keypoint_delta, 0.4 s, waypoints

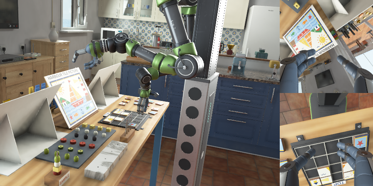R 65 523 1532, -4 100 -7, -37 -8 -92, 54, tips 0 -36 145, 12 35 147, -12 35 147. L -274 221 1302, -67 66 35, -71 -42 -57, 53, tips 0 36 145, 12 -35 147, -12 -34 146. Base. Camera 588, 2 26 97, 100 -9 0

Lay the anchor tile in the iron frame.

R563519624518496516495506516t500500500i500500500m500501500 L500500500498498497504502502t500500500i500499499m500500500 B500500500
